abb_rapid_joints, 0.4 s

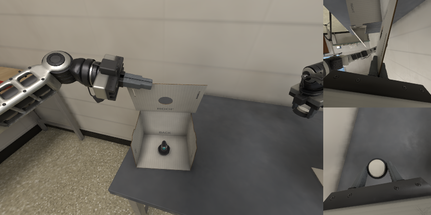R joints 101 79 -120 55 -103 69 -103, 358 -740 85, -5 -43 -90, -100 9 1, 54. L joints 71 26 -63 88 133 -57 99, 433 -79 287, -25 -94 -23, 88 -32 36, 1. Torso joints 403. Base. Head -17 40. Camera 121 -25 466, 73 -22 -64, -29 -96 0
T_ROB_R: MoveAbsJ [100.6,78.9,-119.6,55.2,-103.1,68.6,-102.9], vmax, fine, tool0;
T_ROB_R: g_MoveTo 53.8;
T_ROB_L: MoveAbsJ [71.2,25.8,-63.2,88.3,133.2,-57.3,98.8], vmax, fine, tool0;
T_ROB_L: g_MoveTo 1.2;
Set_torso [403.0];
Set_base [0.0,0.0,0.0];
Set_head [-16.8,39.9];

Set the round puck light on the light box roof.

T_ROB_R: MoveAbsJ [110.6,88.7,-112.6,75.4,-93.6,88.8,-99.7], vmax, fine, tool0;
T_ROB_R: g_MoveTo 44.0;
T_ROB_L: MoveAbsJ [62.3,33.5,-61.3,103.6,127.8,-48.3,83.9], vmax, fine, tool0;
T_ROB_L: g_MoveTo 0.0;
